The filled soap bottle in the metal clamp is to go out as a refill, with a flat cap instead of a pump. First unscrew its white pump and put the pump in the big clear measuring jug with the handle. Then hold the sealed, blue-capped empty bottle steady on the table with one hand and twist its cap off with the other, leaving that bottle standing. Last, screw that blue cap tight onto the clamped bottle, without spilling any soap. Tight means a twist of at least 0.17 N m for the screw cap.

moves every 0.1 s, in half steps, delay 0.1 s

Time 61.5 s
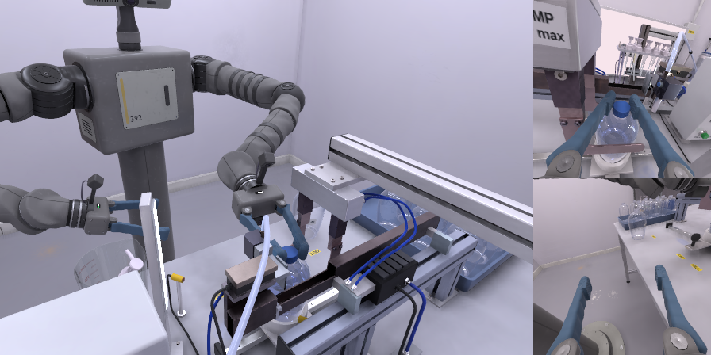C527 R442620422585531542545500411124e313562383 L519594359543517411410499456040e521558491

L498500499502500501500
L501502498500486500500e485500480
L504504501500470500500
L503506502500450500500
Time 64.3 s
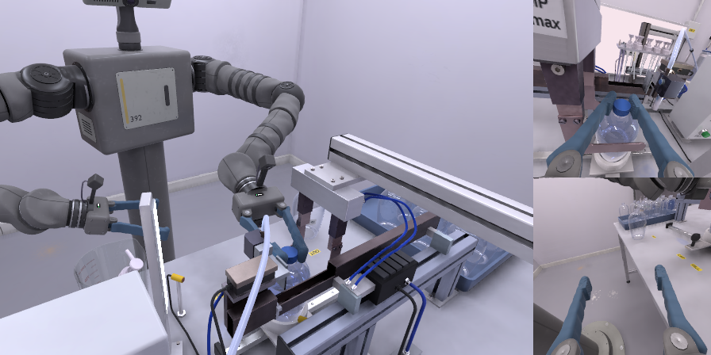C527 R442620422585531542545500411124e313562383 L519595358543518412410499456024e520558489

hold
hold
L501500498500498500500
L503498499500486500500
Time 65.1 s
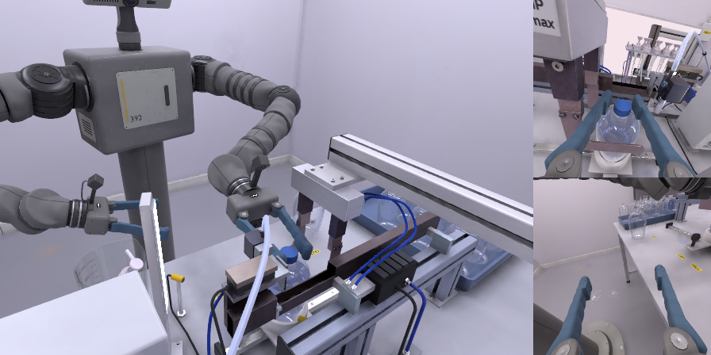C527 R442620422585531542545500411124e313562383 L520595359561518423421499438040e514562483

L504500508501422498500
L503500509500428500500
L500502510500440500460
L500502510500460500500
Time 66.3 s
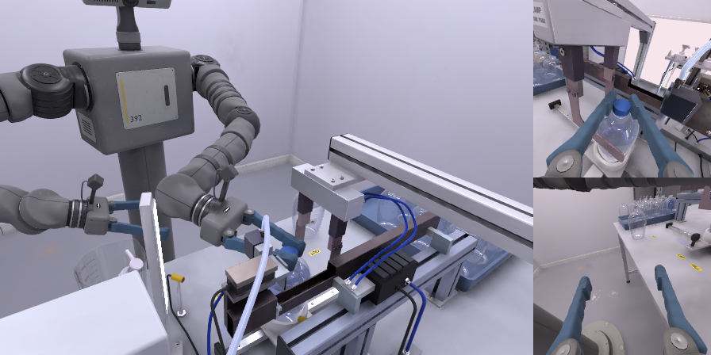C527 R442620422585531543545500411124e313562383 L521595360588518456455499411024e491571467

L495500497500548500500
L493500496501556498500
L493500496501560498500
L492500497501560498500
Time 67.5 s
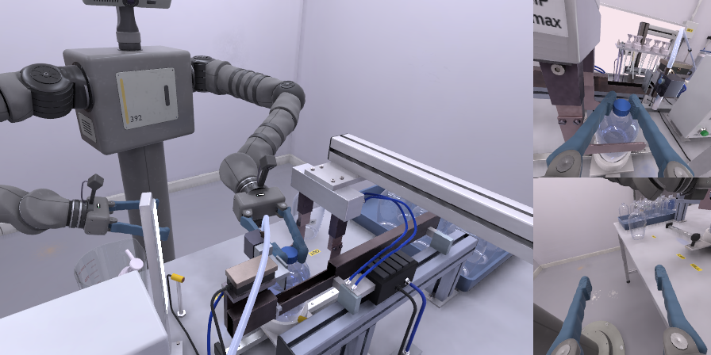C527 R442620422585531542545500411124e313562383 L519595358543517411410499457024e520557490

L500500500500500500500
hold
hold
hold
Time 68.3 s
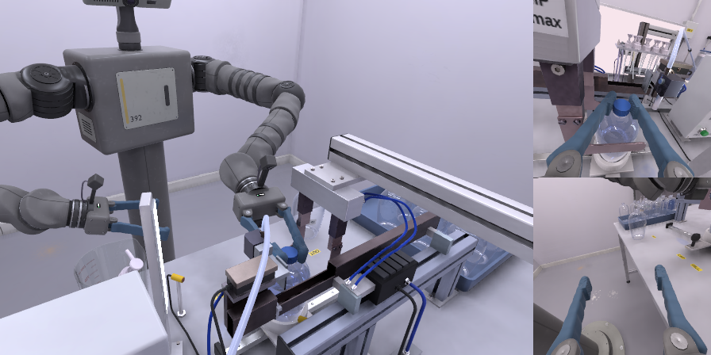C527 R442620422585531542545500411124e313562383 L519595358543518411410499457024e520557490

hold
hold
hold
L502500504500488500500
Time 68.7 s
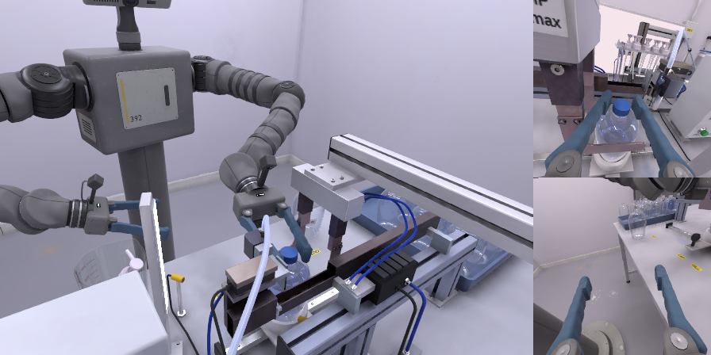C527 R442620422585531542545500411124e313562383 L519595358543517411410499457040e520557490

L504500505500474500500
L506500506500454500500
L507498504501438498500
L507500507501426498500
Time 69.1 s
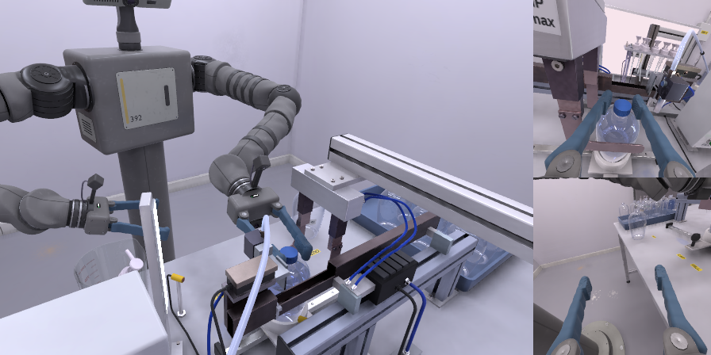C527 R442620422585531542545500411124e313562383 L520595359559517421420499440040e514562483

L504500508501422498500
L502502511500428500500
L500502510500438500460
L499502509500456500500
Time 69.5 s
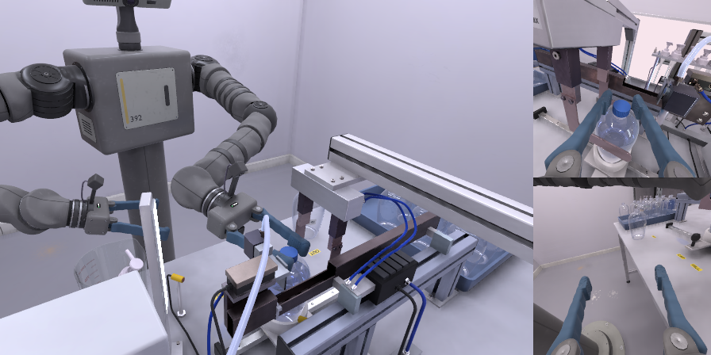C527 R442620422585531542545500411124e313562383 L521595360583518447446499416040e500569472

hold
hold
hold
hold
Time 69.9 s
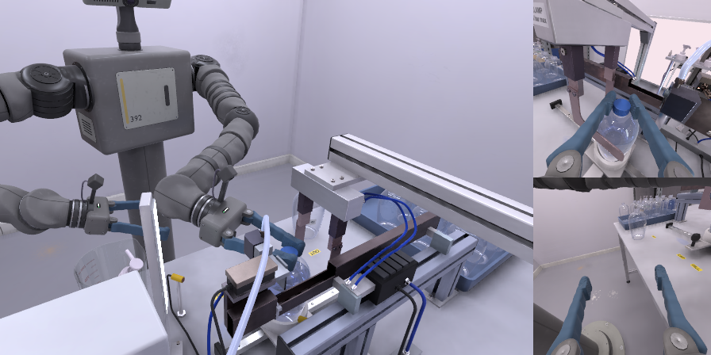C527 R442620422585531543545500411124e313562383 L521595361590518460459499409025e487572465

hold
L500500500500508500500e524490511
L499500497500520500500
L498500496500536500500
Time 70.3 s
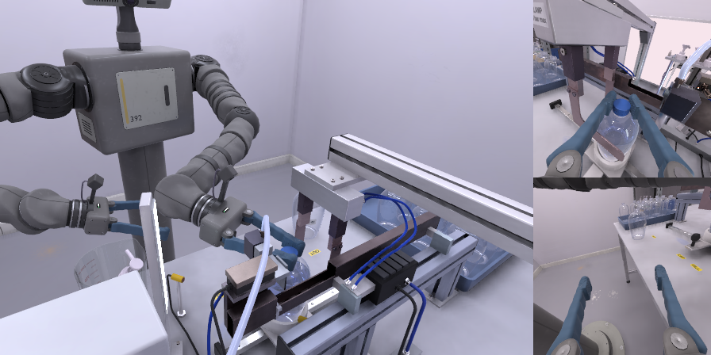C527 R442620422585531542545500411124e313562383 L521595360588518457456499410024e490571467

L496500495500548500500
L496500495500556500500
L496500495500558500500
L495500497500558500500
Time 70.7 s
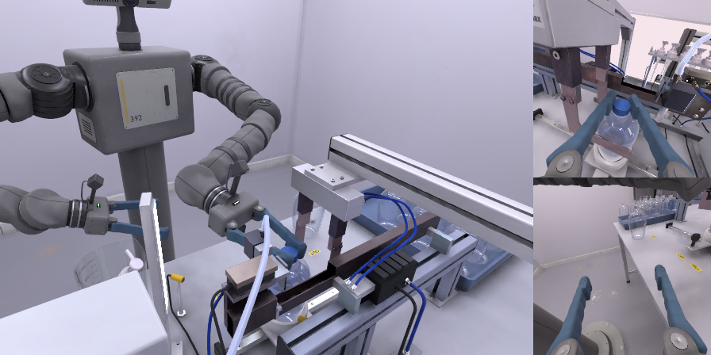C527 R442620422585531542545500411124e313562383 L520595359572517433432499426024e507566477

L495500497500558500500
L494500498500554500500
L496500499500546500516
L497500501501530498500
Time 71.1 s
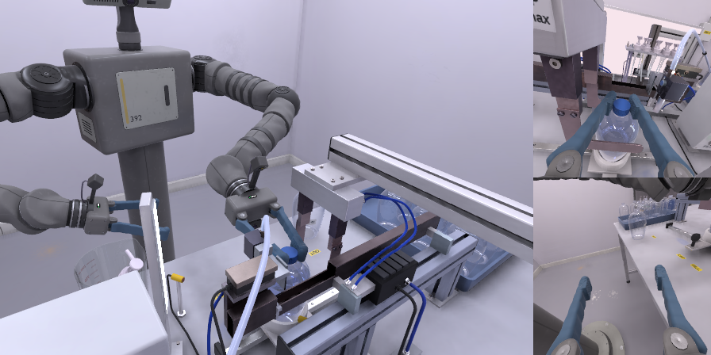C527 R442620422585531542545500411124e313562383 L519595358549517414413499451024e518559488

L499500502501516498500
hold
L500498500500502500500
hold
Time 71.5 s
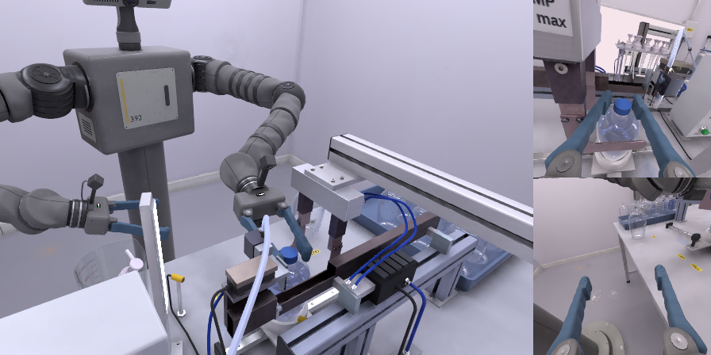C527 R442620422585531543545500411124e313562383 L519595359543517411410500457041e521558490

hold
L502500501500488500500e488500485
L504500501500472500500
L504500501500452500500
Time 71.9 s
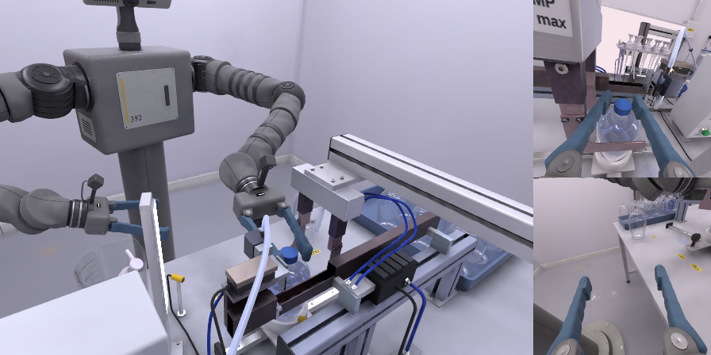C527 R442620422585531543545500411124e313562383 L519595359545517412411500454041e520558490

L508500503500438500500
L507500507500426500500
L506500509500422500500
L502502511502428501500
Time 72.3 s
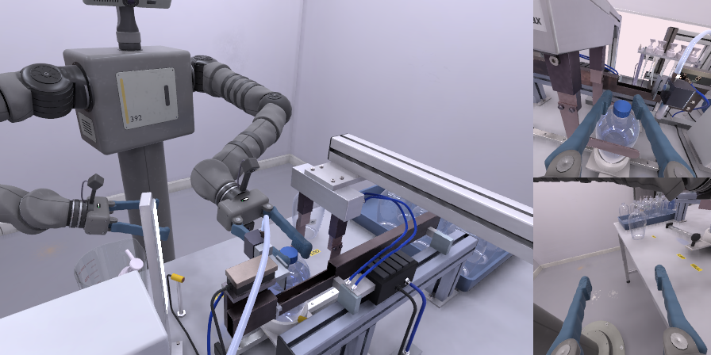C527 R442620422585531542545500411124e313562383 L521595359575517436435499424041e505566476

L500502510502438501460
L500502510501456498500
hold
hold
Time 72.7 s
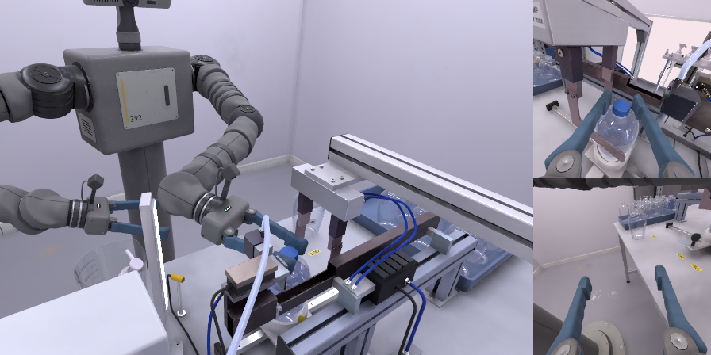C527 R442620422585531542545500411124e313562383 L521595360590518459458500409040e488571466

hold
hold
hold
L498500499499510502500
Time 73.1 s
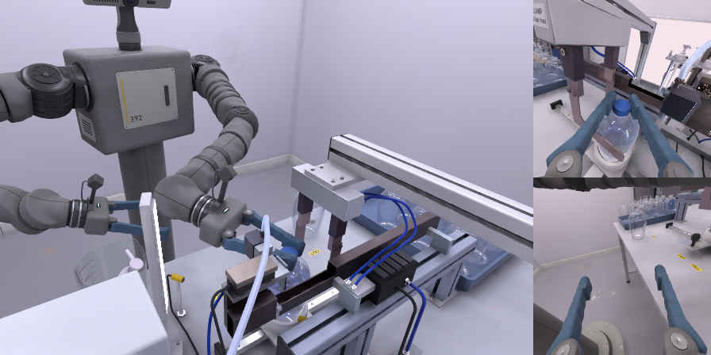C527 R442620422585531542545500411124e313562383 L521595361590517460459500409024e487571465

L498500499499520502500e553486526
L498500496500536500500
L496500495500548500500
L494500494500554500500
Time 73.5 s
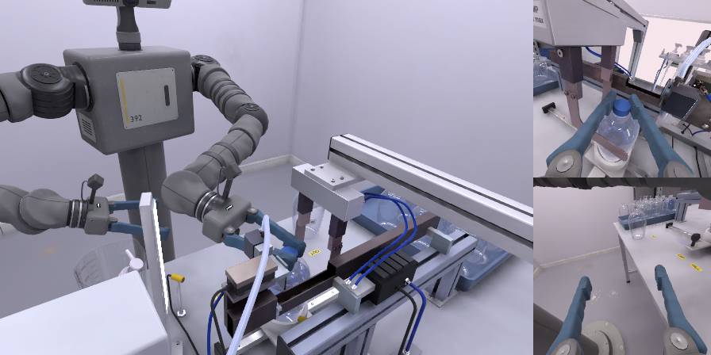C527 R442620422585531543545500411124e313562383 L521595360582517446445500416024e498569471

L494500494500558500500
L493500496500558500500
L493500496500560500500
L494500498500554500500
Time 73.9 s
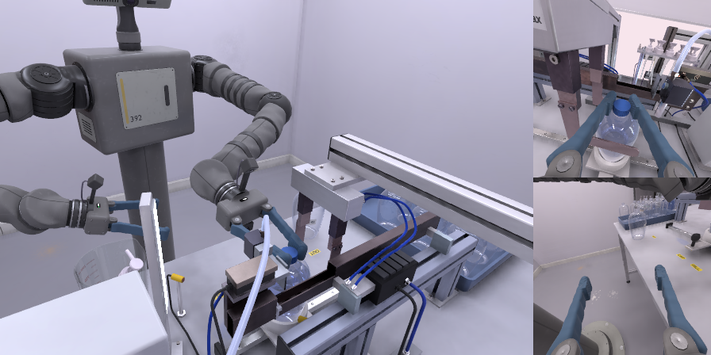C527 R442620422585531542545500411124e313562383 L520595359561517422421500438024e514562483

L494502498500546500516
L497502501500530500500
hold
L499502502502506501500
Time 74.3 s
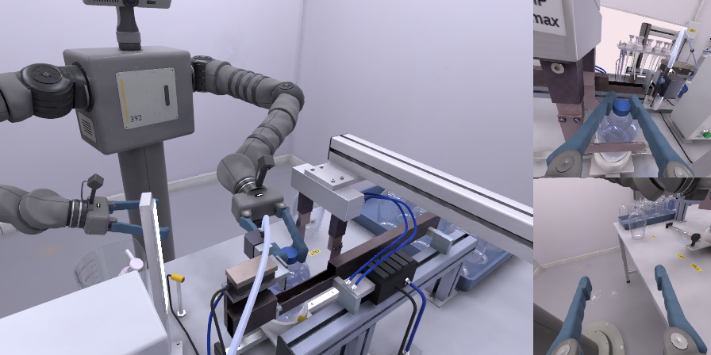C527 R442620422585531542545500411124e313562383 L519595358543517411410500456024e520558490

hold
hold
L501500503500500500500
hold
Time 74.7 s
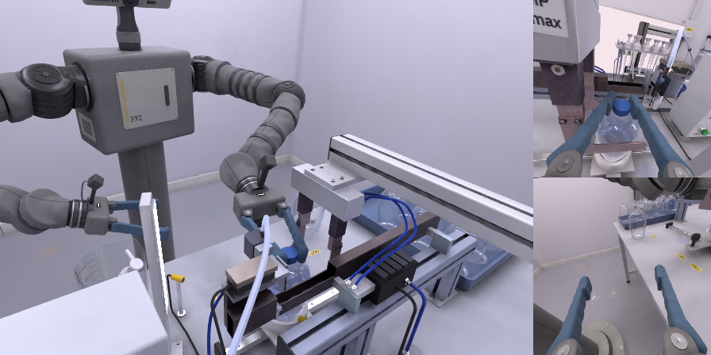C527 R442620422585531543545500411124e313562383 L519595359542518411410500457040e520557490

hold
L500500500500488500500
L503500502500472500500e472512467
L503500502500454500500
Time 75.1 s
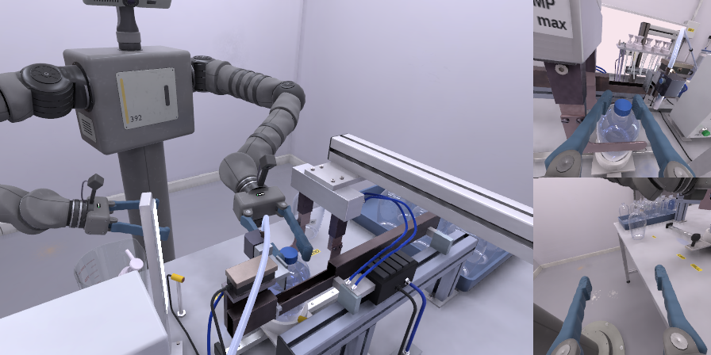C527 R442620422585531542545500411124e313562383 L519595359547518414412500452040e519558489

L508498503500438500500
L507498504500426500500
L504500508500422500500
L503502509500428500500
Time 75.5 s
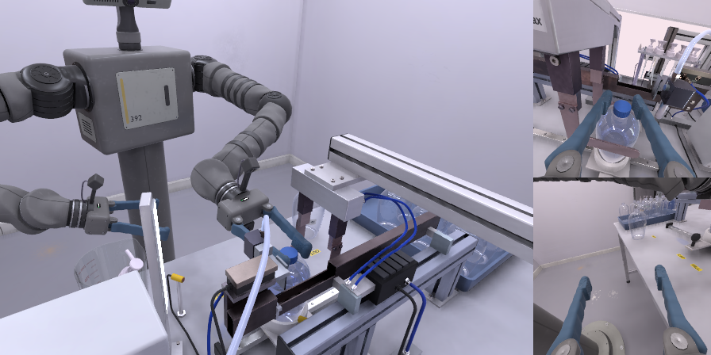C527 R442620422585531542545500411124e313562383 L521595359574518436435499424040e505566476

L502502511500438500460
L500502510501456498500
hold
hold
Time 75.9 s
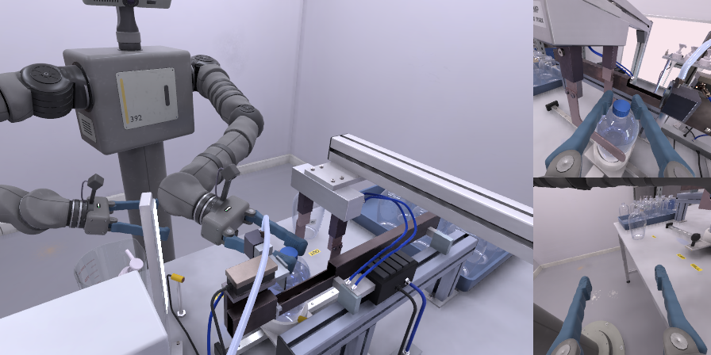C527 R442620422585531542545500411124e313562383 L521595360589518459458500409025e488571466

L499500502500496500500
hold
hold
L498500499500510500500
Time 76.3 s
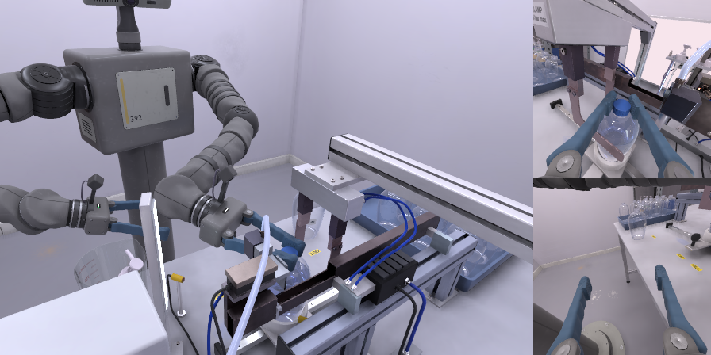C527 R442620422585531542545500411124e313562383 L521595361590518460460499408024e487571465

L498500499500522500500
L498500496500536500500e585478545
L496500495501548498500
L496500495501554498500
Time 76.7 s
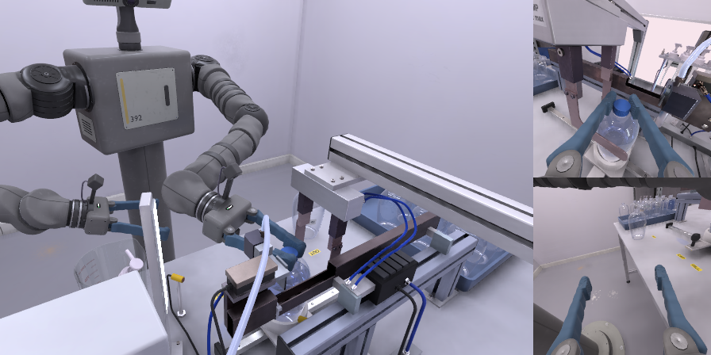C527 R442620422585531543545500411124e313562383 L521595360582518446445499416024e498569471

L493500496501558498500
L493500496500558500500
L493500496500560500500
L494500498501554498500
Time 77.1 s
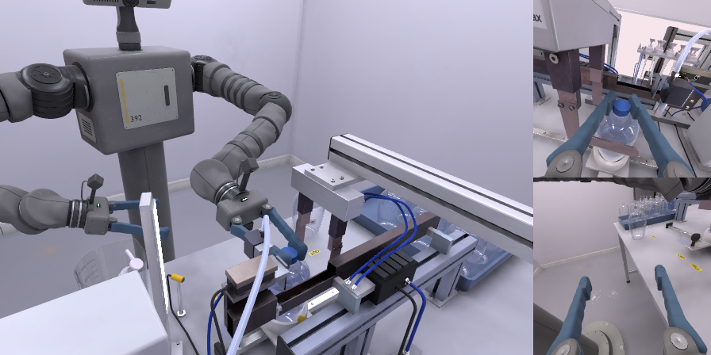C527 R442620422585531542545500411124e313562383 L520595359561518422421499438024e513562483

L496500499501546498500
L496500502501530498500
hold
hold
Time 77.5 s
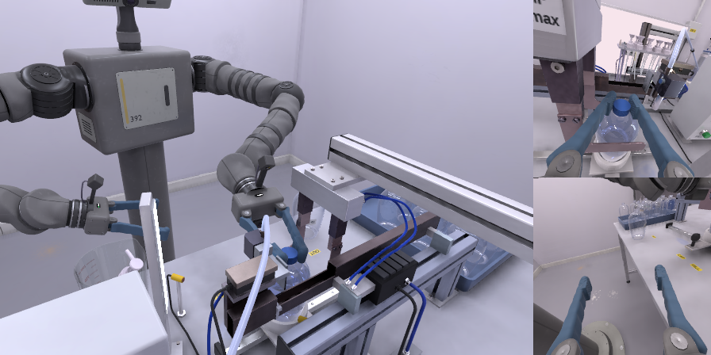C527 R442620422585531542545500411124e313562383 L519595358543518412410499456024e520557490

L501500503
hold
hold
L500500500500500500500
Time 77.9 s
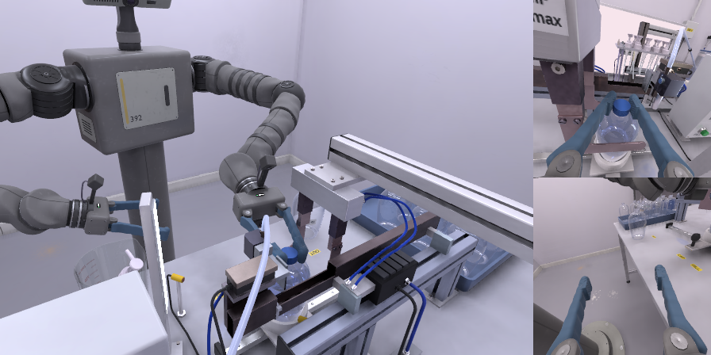C527 R442620422585531543545500411124e313562383 L519595358543518411410499456024e520557490

hold
hold
hold
L500500500500500500516
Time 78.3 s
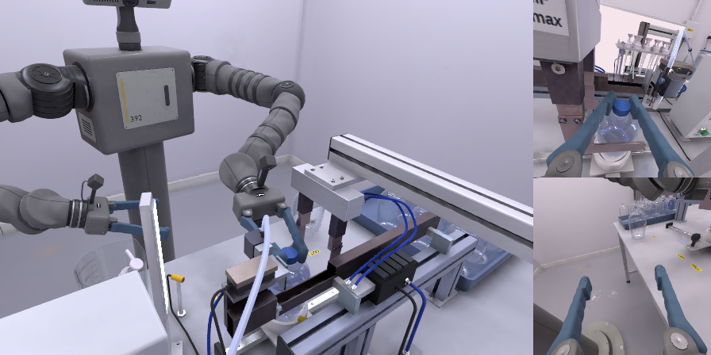C527 R442620422585531543545500411124e313562383 L519595358543518411410499456024e520557490

hold
hold
hold
hold
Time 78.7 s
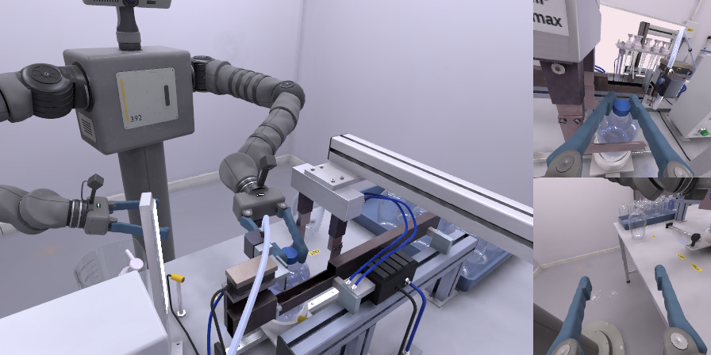C527 R442620422585531542545500411124e313562383 L519595358543518411410499456035e520557490

hold
L502500501500496500500
L503500502501484498500
L504500505501468498500
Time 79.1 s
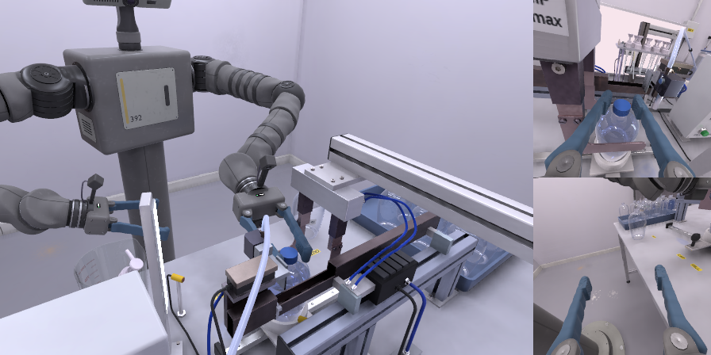C527 R442620422585531542545500411124e313562383 L519595358545518412411499454040e520558489

L506500506500450500500
L506498506500434500500
L507500507500426500500
L504500508501422498500
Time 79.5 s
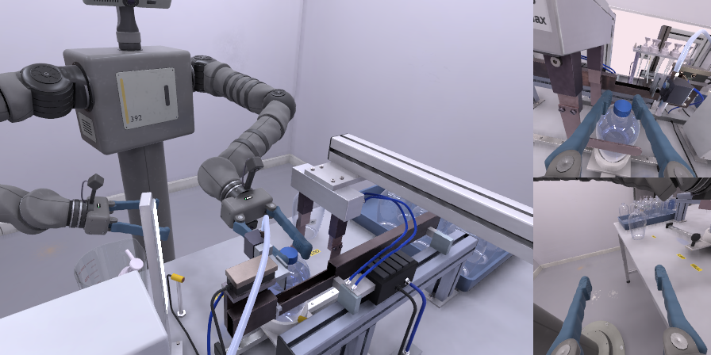C527 R442620422585531542545500411124e313562383 L520595359569518430429499429040e509565479

L503500509500430500500
L500502510500442500460
L499502509500462500500
hold
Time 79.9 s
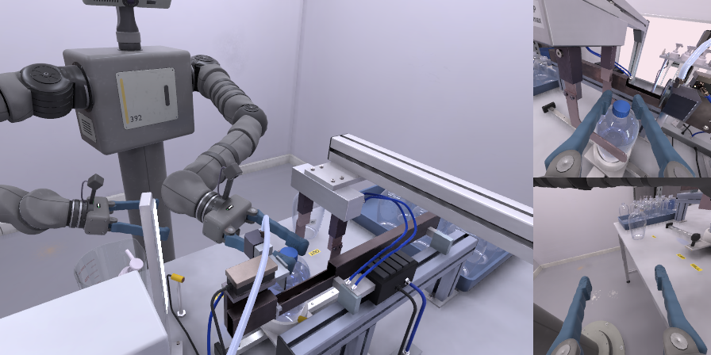C527 R442620422585531542545500411124e313562383 L521595360589518457457500410040e490571466

hold
hold
hold
hold
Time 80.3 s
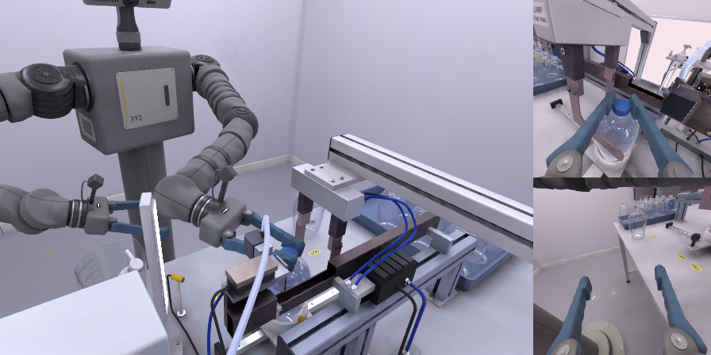C527 R442620422585531542545500411124e313562383 L521595361590518460460500408025e487571465

hold
L500500500500502500500
L498500499500512500500
L499500497500526500500e564484531
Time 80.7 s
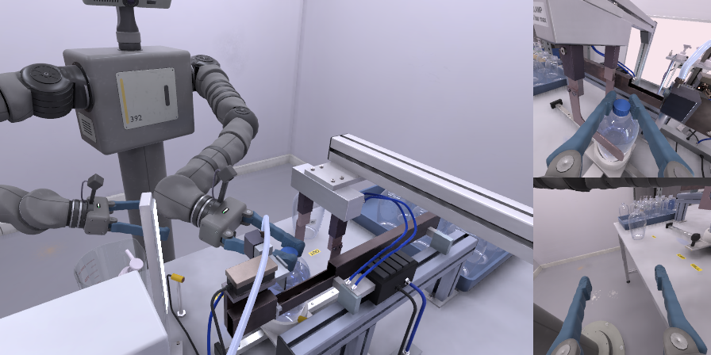C527 R442620422585531542545500411124e313562383 L521595361590518459459500409024e488571466

L498500496500540500500
L496500495500550500500
L496500495500556500500
L496500495500558500500
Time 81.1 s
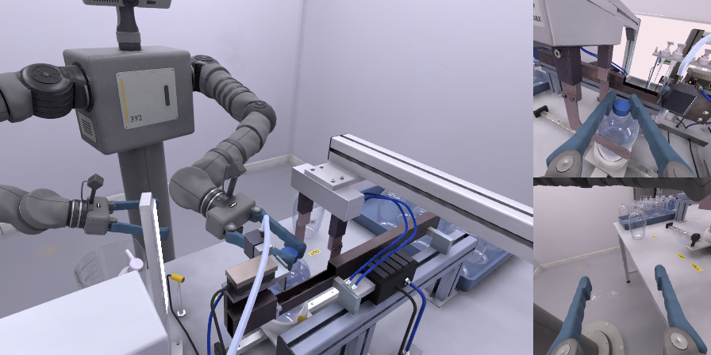C527 R442620422585531543545500411124e313562383 L520595360576518438437499422024e504567475

L493500496500560500500
L495500497500558500500
L494500498500552500500
L496500499500542500515
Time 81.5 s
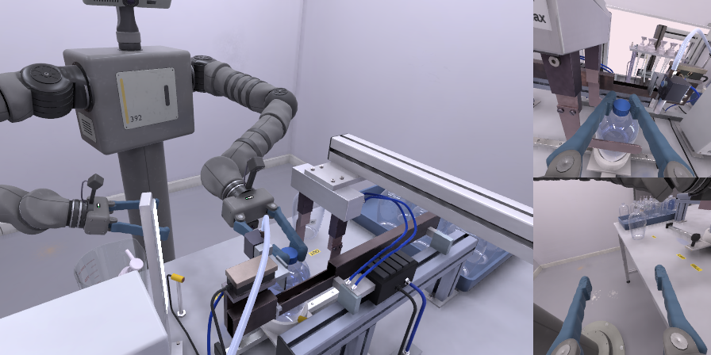C527 R442620422585531542545500411124e313562383 L519595359552517417415499447024e517560486

L497500501500526500500
hold
hold
hold
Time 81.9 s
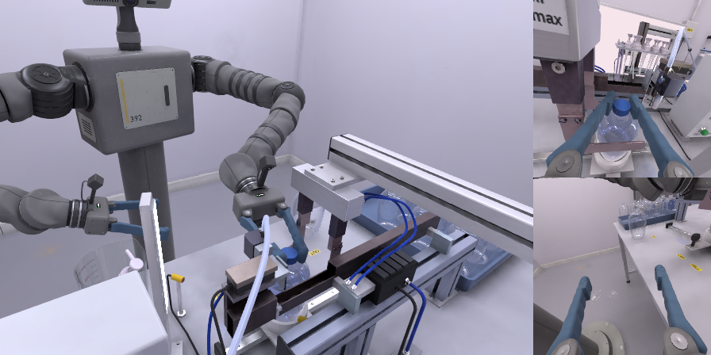C527 R442620422585531542545500411124e313562383 L519595359543518411410499457040e520558490

hold
L500500500500496500500
L503498499500484500500e483502479
L504500501500468500500
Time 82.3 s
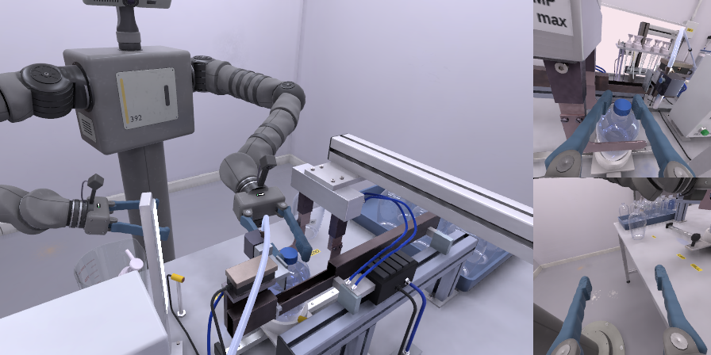C527 R442620422585531543545500411124e313562383 L519595359545518412411499455040e520558490

L506498502500448500500
L507500504501434498500
L506500506501424498500
L504500508501422498500
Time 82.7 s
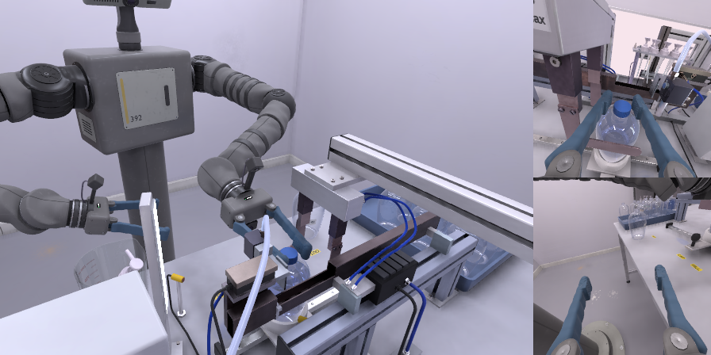C527 R442620422585531542545500411124e313562383 L520595359570517430429499429040e509564478

L502502511500430500500
L499502512502442501460
hold
L498502506500480500500
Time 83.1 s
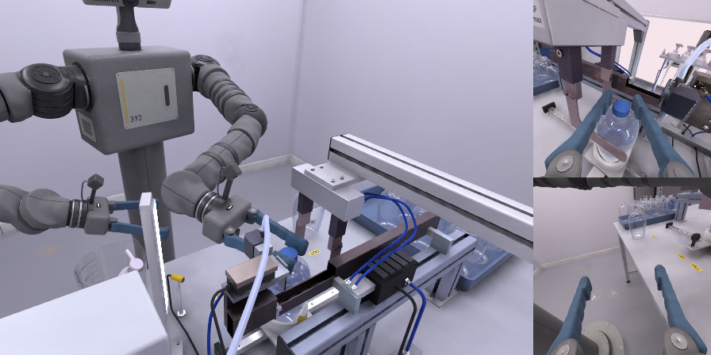C527 R442620422585531542545500411124e313562383 L521595360589518457457500410040e490571466

hold
hold
hold
hold
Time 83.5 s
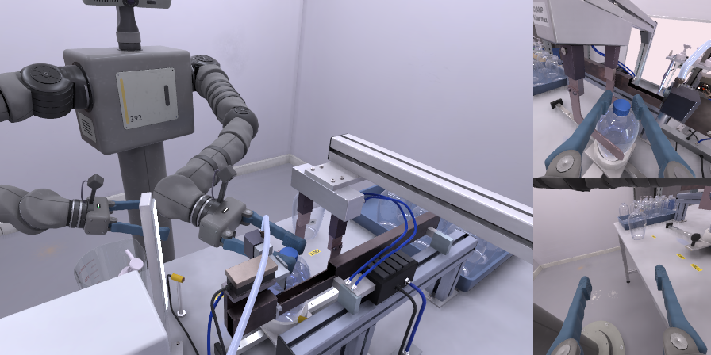C527 R442620422585531542545500411124e313562383 L521595361590518460460499408040e487571465

hold
hold
L500500500
L500500500500504500500
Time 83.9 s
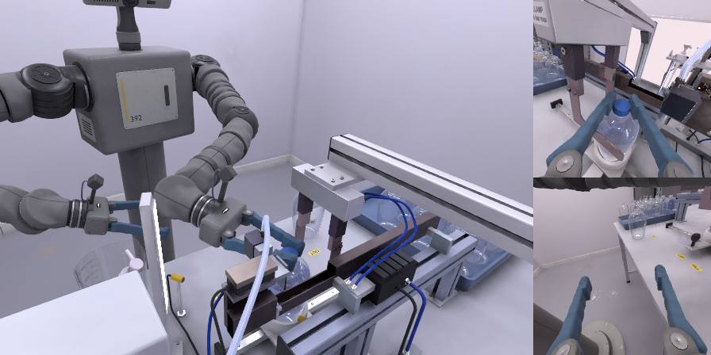C527 R442620422585531542545500411124e313562383 L521595361590518460460499408024e487571465

L499500497500512500500
L499500497500526500500e561484531
L498500496500540500500
L497500493500550500500
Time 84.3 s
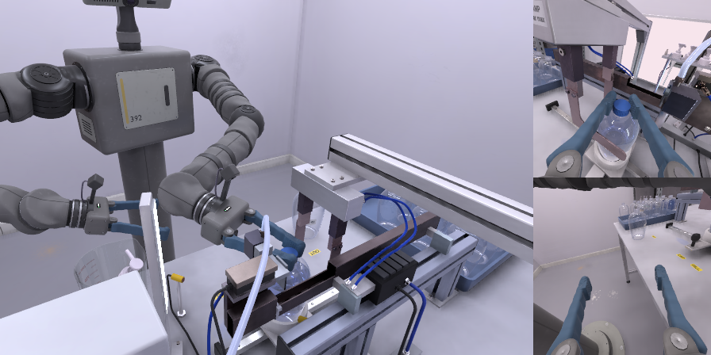C527 R442620422585531543545500411124e313562383 L521595360585518450450500414024e495570469

L496500495500556500500
L494500494500558500500
L494500494500560500500
L493500496500558500500
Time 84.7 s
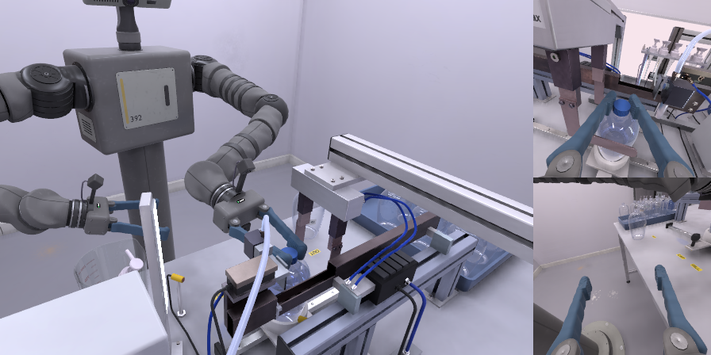C527 R442620422585531542545500411124e313562383 L520595359565518426425500434024e511563481

L495500497500552500500
L496500499500542500516e544464549
L497500501500526500500
hold
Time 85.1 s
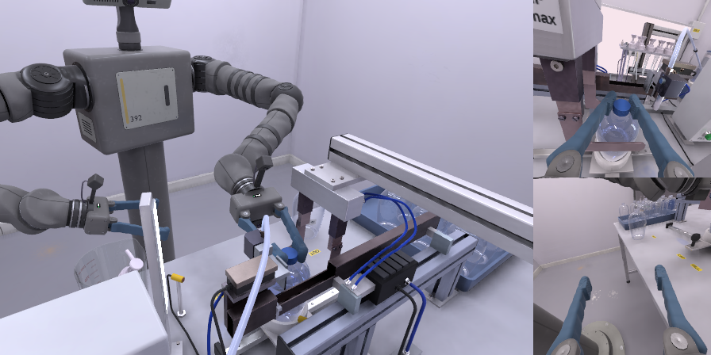C527 R442620422585531542545500411124e313562383 L519595358544517412411500455028e520557489

hold
L500500500500498500500
L503500499500484500500
L504498501500468500500
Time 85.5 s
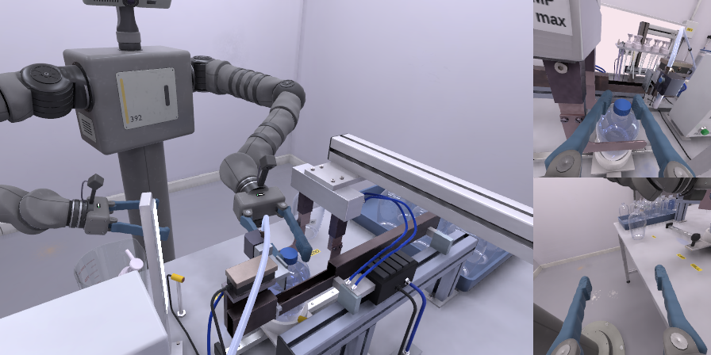C527 R442620422585531543545500411124e313562383 L519595359544518412411500455040e520557489

L506500502500448500500
L507500504500434500500
L506500506500424500500
L504500508501422498500
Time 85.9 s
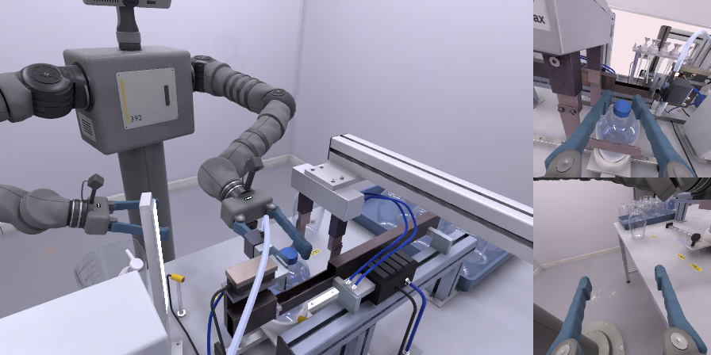C527 R442620422585531542545500411124e313562383 L520595359569518430429499430040e509564478

L502500511501430498500
L499502512501442498460
L500502510500462500500
hold
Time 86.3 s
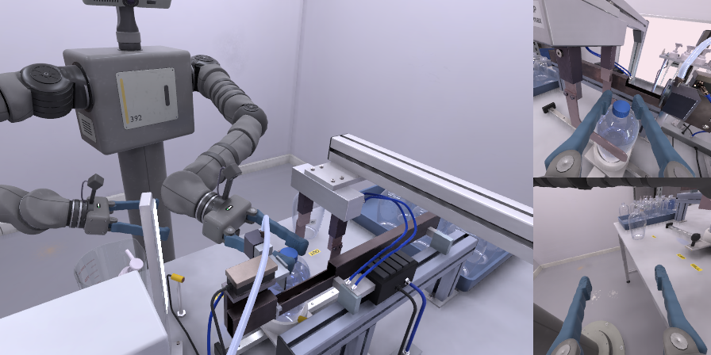C527 R442620422585531542545500411124e313562383 L521595360589518457457500410040e490571466

L501500503
hold
hold
L500500500500502500500e506492502
